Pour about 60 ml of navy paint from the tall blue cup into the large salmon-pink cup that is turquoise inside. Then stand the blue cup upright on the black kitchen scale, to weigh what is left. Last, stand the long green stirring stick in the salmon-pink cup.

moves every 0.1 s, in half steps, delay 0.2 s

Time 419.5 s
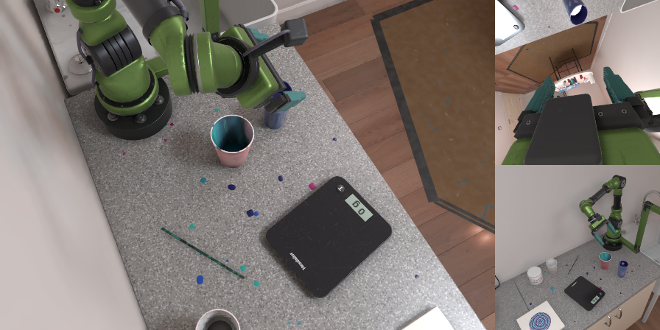C563 R516622356548570552448475581094e441571386

hold
R501504503497498501500
R500508506496492505500
R498518514490484509500
R498530521483476515500
R498540525477468519500
R498546530474462521500
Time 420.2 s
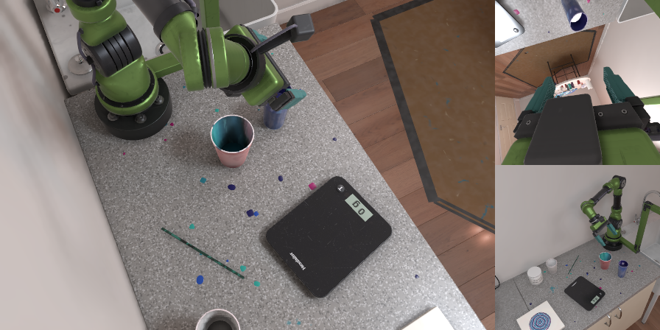C563 R516625358540575552442477578094e442571386

R498548530470460520500
R498548530468458519500
R499548528467458516500
R501548529466458514500
R502548527465458511500
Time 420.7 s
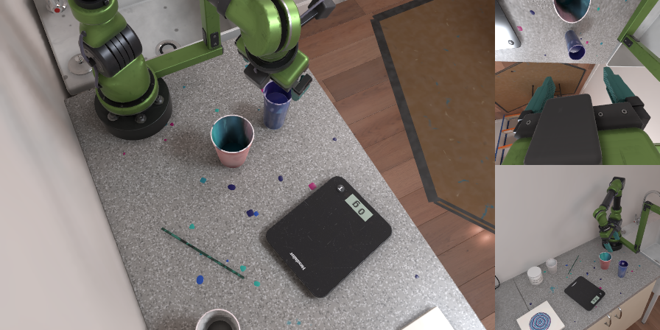C563 R516638366508592538421483558094e446572385

R502546527464458509500
R504544526463460506500
R506544526462460503500
R509544525462458502500
R509544525463458500500
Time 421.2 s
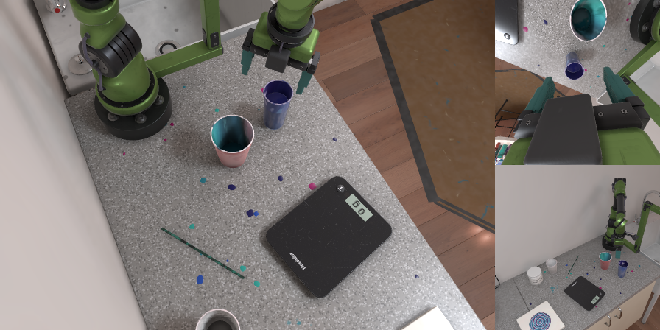C563 R516650373491600504405490529094e448572386

R511542526463460495500
R511542526464460492500
R511538524466462492500
R512534523471464492500
R509526519477472493500
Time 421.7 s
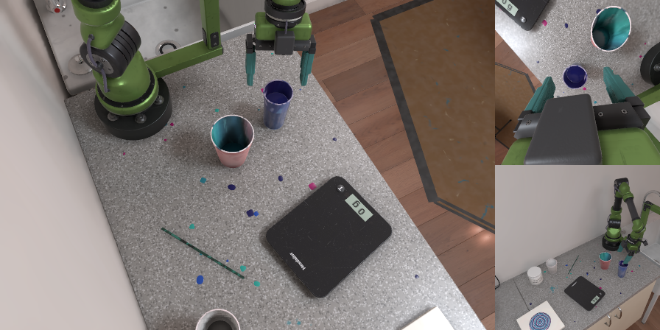C563 R519662380500595468400497492094e450572388

R507518514485482494500
R503510508493490497500
R501504503496496498500
hold
hold
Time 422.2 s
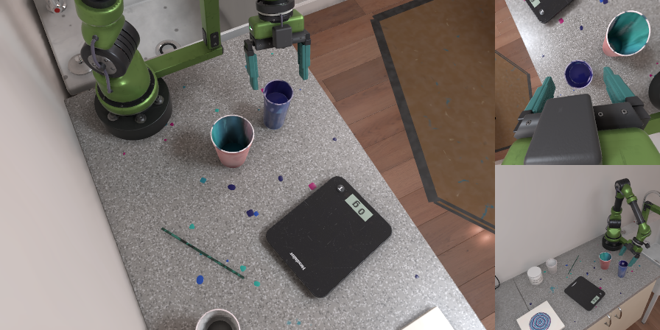C563 R521667383512588455403500474094e453572389

R500502500
R500512500
R498526499
R500548500
R500566500
R501572498
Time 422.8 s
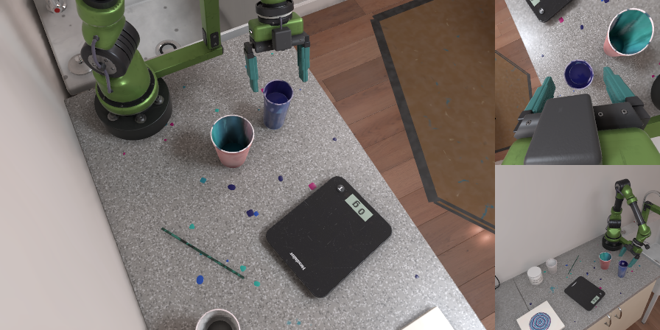C563 R521670383512588454403500474094e455573389

R502568496
R500556494
R501544492
R501530492
R502518494
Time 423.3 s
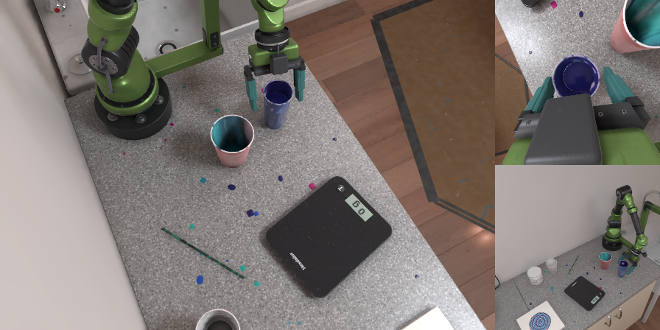C563 R521687383512588454403500474094e469577387

hold
hold
hold
R500500500500500500494
hold
hold
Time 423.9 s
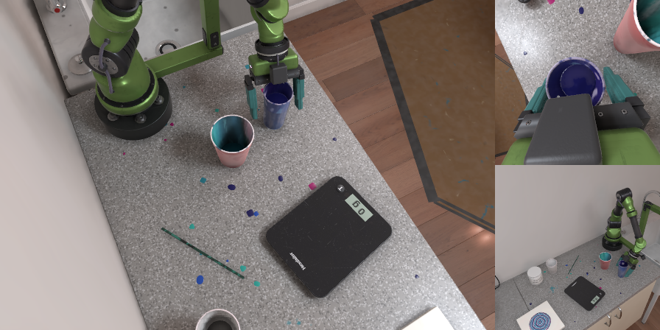C563 R522692381512588454403500474094e473579386

hold
hold
R500500500500500500494
hold
R500500500500500500494
hold
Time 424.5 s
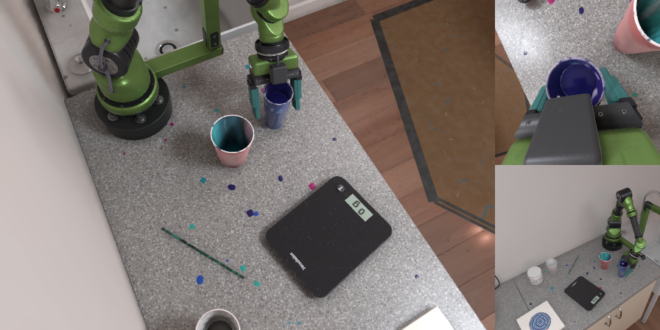C563 R522692381512588454403500474082e473579386

R500500500500500500494
hold
R500500500500500500494
hold
R500500500500500500494
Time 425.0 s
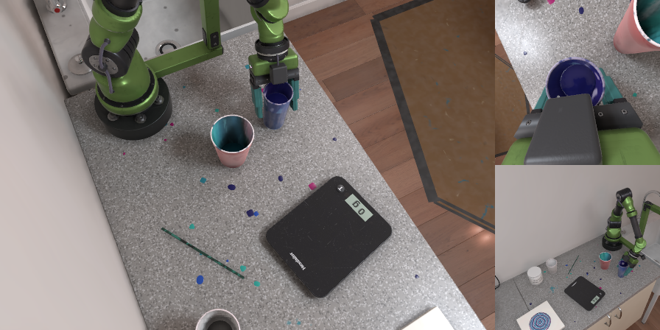C563 R522692381512588454403500474064e473579386

hold
R500500500500500500494
hold
hold
hold
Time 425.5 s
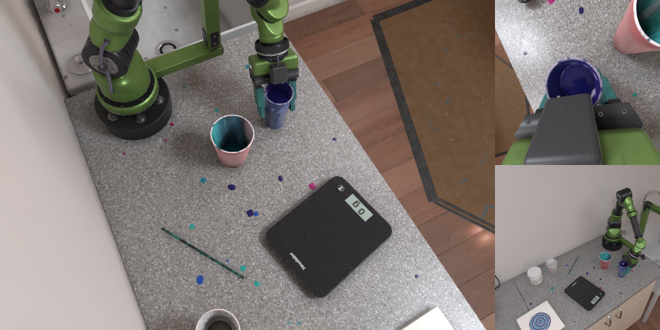C563 R522692381512588454403500474058e473579386

R500500500500500500494
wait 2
R500492500
R500482500
R498466499
R496450498
R492434499501502503500
R484426496500504504500
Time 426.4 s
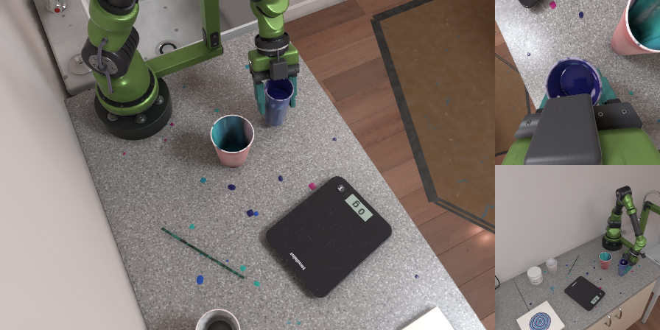C563 R521687381512588454403500474058e469577386

R475422492500506506500
R467420490501508509500
R459424489502512512500
R449430487502514512500
R440438483503516514500
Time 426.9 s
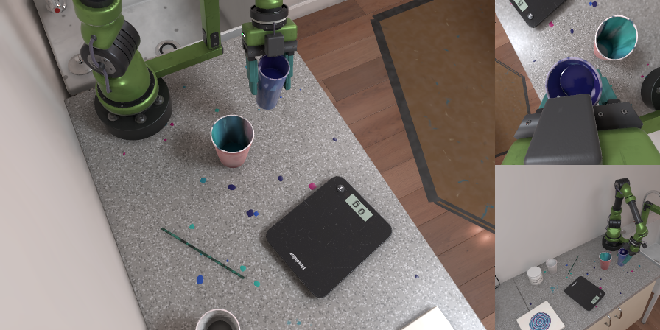C563 R515666380505589455402495479058e451572389

R432448482502516516500
R423466481503518519500
R419482481505522519500
R418504478505522519500
R422524480505520519500
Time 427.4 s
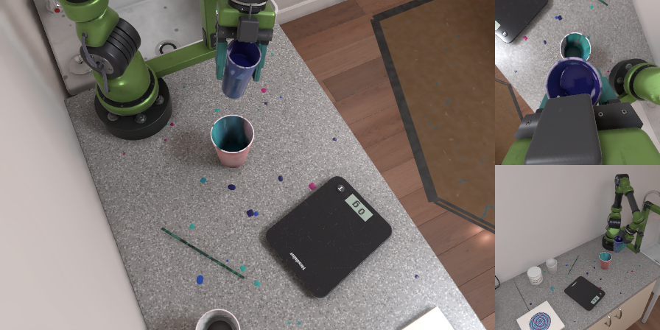C563 R497653375486590459402482493058e434572394

R431544484506518518500
R441558486505516513500
R455562489504512510500
R469554491503508508500
R481540494
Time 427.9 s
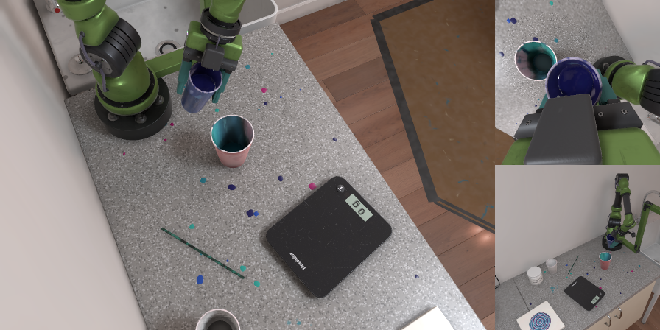C563 R479663371467589467406468508058e431572395

R488526497502502501500
R496512500
hold
hold
hold
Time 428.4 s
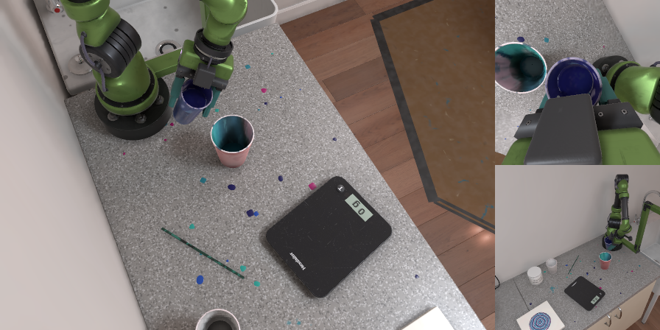C563 R475671370464588470407465510058e436572393

hold
hold
R501498498500500504500
R504496495502500510500
R509492493508500516500
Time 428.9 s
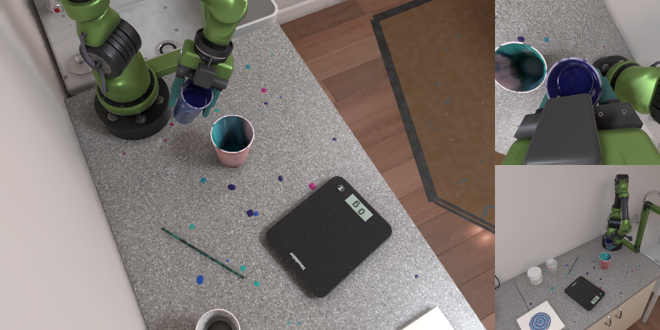C563 R475671370464588470407465510058e436572393

R515488491512500523500
R516488492514500528500
R516490492517500531500
R514492493516500533500
R511494494516500533500
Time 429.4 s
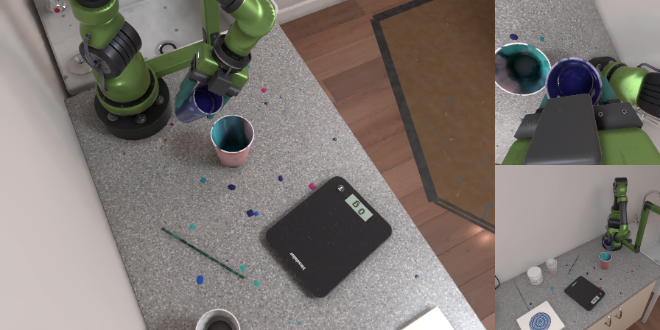C563 R478669368447582478416447505058e448572388

R505496498515500530500
R501496498515500526500
R498496499510500522500
R499498502509500519500
R499498502508500516500
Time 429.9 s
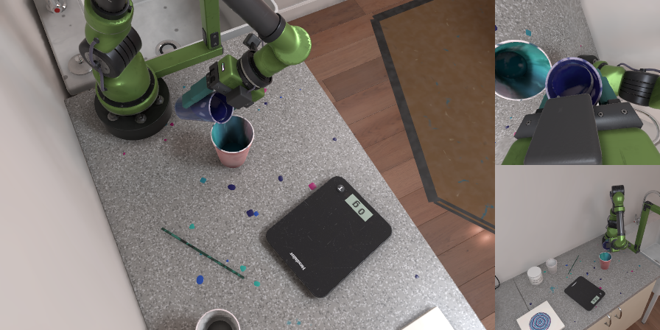C563 R480668367426567489433426496058e465576379

R497498501507500514500
R497500501507500514500
R500500500507500514500
R500498500507500514500
R499498502507500514500
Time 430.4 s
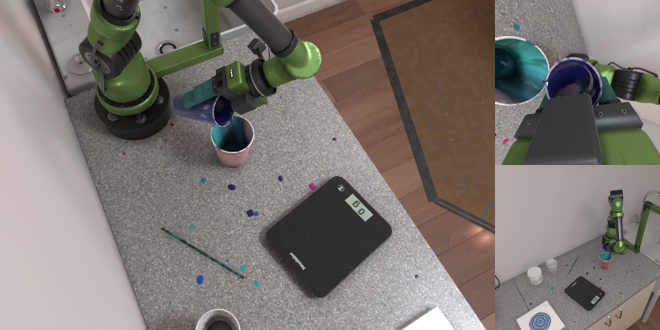C563 R480667367417556493445417490058e472580375

R500498500507500514500
R500498500507500514500
R500496500507500514500
R500496500506500511500
R500498500503500508500
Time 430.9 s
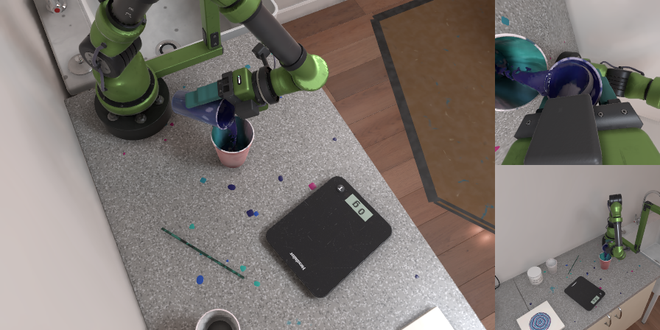C563 R480667367411545497456412485058e478583372

R500498500
R500498500501500503500
hold
R500500500
hold
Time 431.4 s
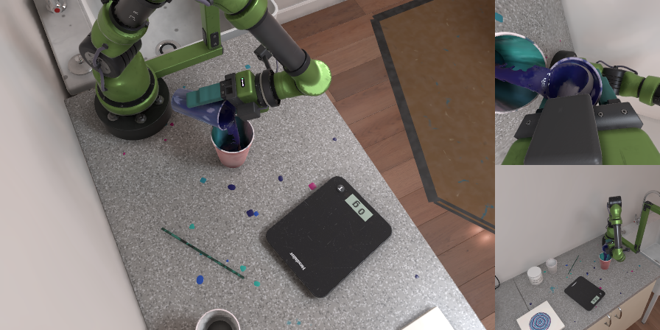C563 R480666367408540498461410482058e480585371

hold
hold
hold
hold
hold
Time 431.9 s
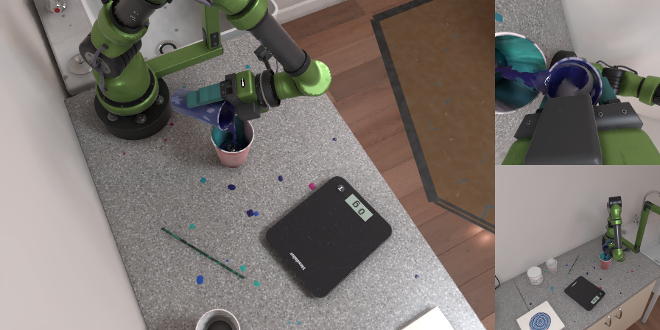C563 R480666367408540498461410482058e481585371

hold
hold
hold
R500500500499500497500
R500502500497500492500
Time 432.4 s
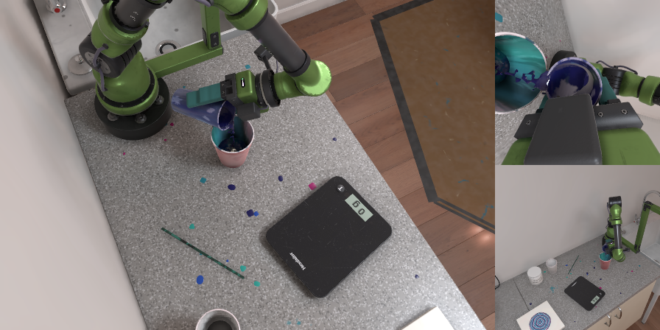C563 R480666367408540498461410482058e481585371

R500502500493500486500
R500502500491500481500
R500502500490500478500
R500502500488500477500
R503502499488500477500
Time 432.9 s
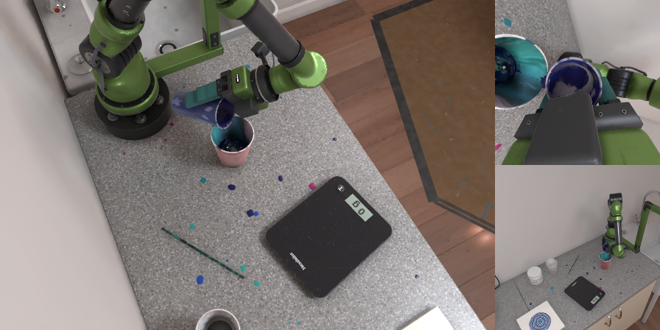C563 R480667367414550496450414487058e477582373

R503502499488500477500
R503500499488500477500
R503500499489500480500
R503502499489500480500
R500502500488500477500
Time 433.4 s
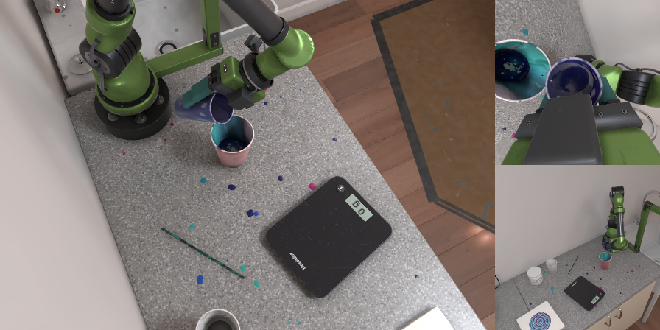C563 R480668367426567489433426496058e467577378

R497502503487500475500
R491504505488500473500
R488508508486500470500
R485510509483500469500
R484510508484500471500
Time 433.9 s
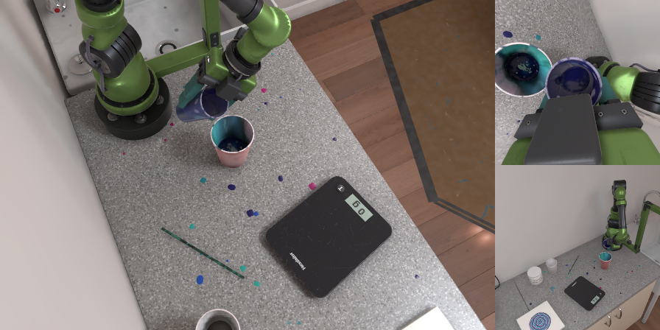C563 R479669368443580481418443504058e454573384

R484508508487500475500
R489506506490500483500
R494504504494500489500
R497502503
hold
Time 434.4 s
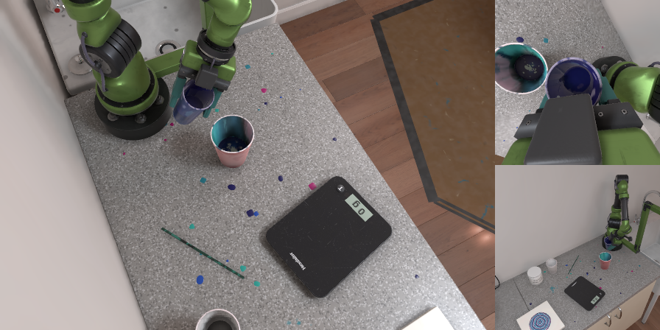C563 R475671369462587470408463510058e438571392

hold
hold
hold
hold
hold
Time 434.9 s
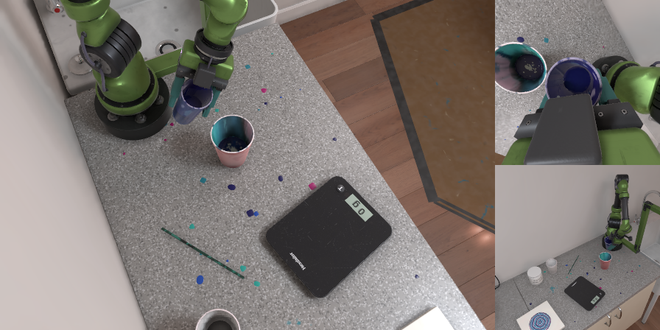C563 R475671370463588470407465510058e436572393

hold
hold
hold
hold
hold
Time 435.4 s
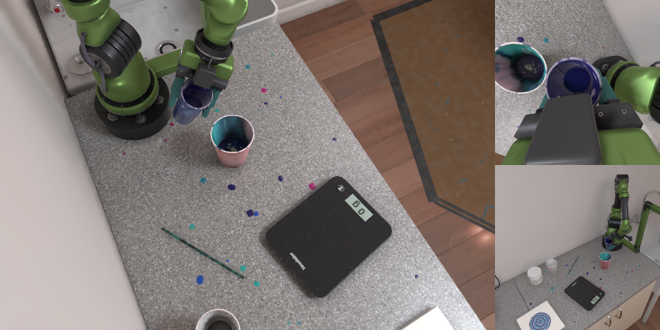C563 R475671370463588470407465510058e436572393

hold
hold
hold
hold
hold
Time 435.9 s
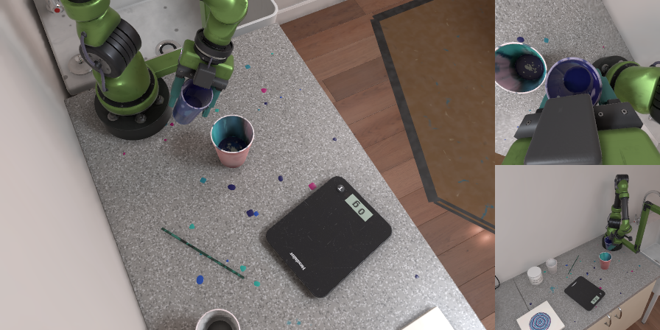C563 R475671370463588470407465510058e436572393

hold
hold
hold
hold
hold
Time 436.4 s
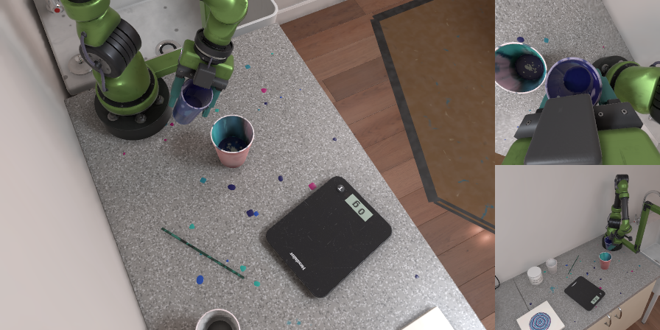C563 R475671370463588470407465510058e436572393

hold
hold
hold
hold
hold
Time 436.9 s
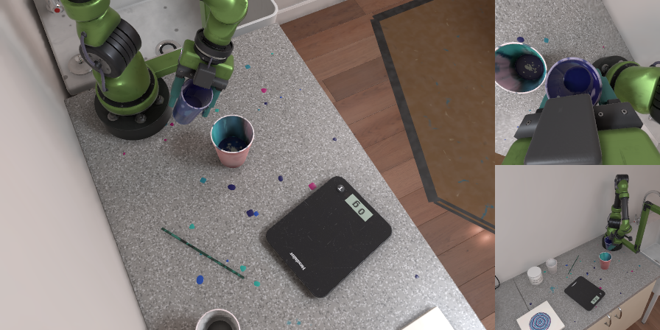C563 R475671370463588470407465510058e436572393

hold
hold
hold
hold
hold
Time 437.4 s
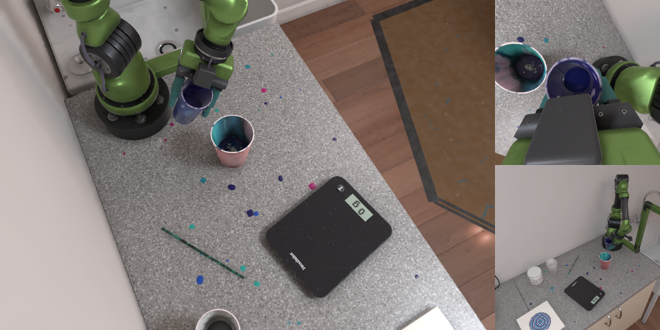C563 R475671370463588470407465510058e436572393

hold
hold
hold
hold
hold
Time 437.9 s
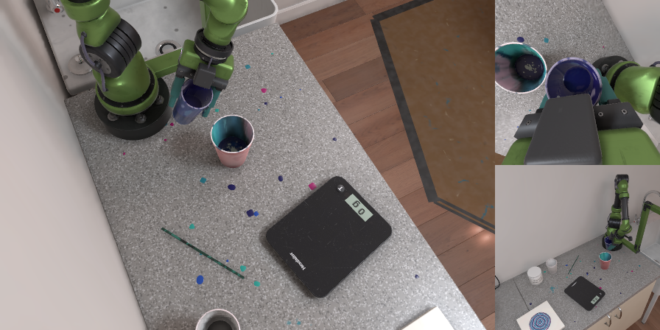C563 R475671370463588470407465510058e436572393

hold
hold
hold
hold
hold
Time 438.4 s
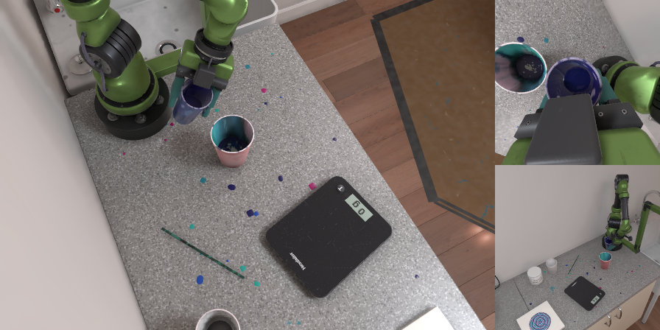C563 R475671370463588470407465510058e436572393

hold
hold
hold
hold
hold
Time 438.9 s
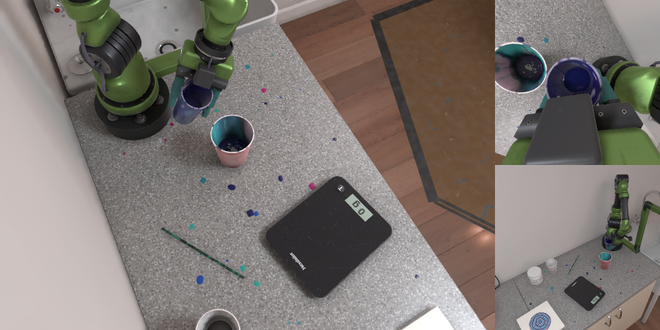C563 R475671370463588470407465510058e436572393

hold
hold
hold
hold
hold
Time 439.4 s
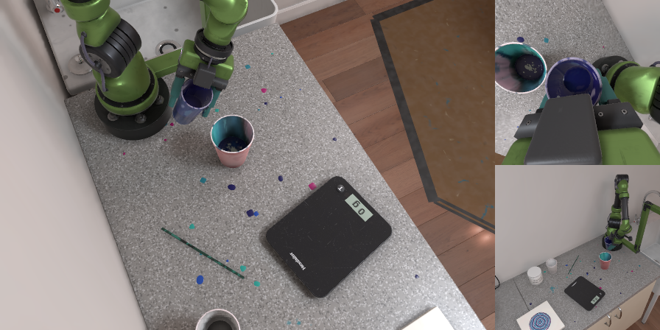C563 R475671370463588470407465510058e436572393

hold
R502494490498498499500
R505484478499496497500
R509474463500492496500
R514466445498486495500
